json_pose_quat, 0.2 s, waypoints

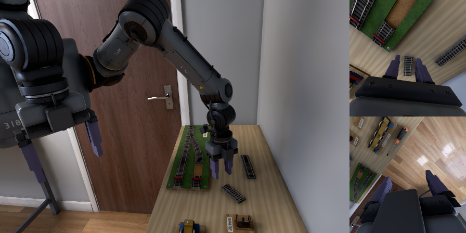R 392 -13 318, 0 0 -100, 0 -100 0, 94. L 422 411 62, 0 0 -100, 35 94 0, 41. Base. Camera 783 -72 522, -71 59 -37, 66 74 -10
{"right": {"position": [0.392, -0.013, 0.318], "rotation": [0.000, 1.000, 0.000, 0.000], "gripper": 0.094}, "left": {"position": [0.422, 0.411, 0.062], "rotation": [0.002, -0.178, -0.984, 0.000], "gripper": 0.041}, "base": [0.000, 0.000, 0.000]}

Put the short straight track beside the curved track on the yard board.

{"left": {"position": [0.460, 0.406, 0.049], "rotation": [0.002, -0.131, -0.991, 0.000]}}
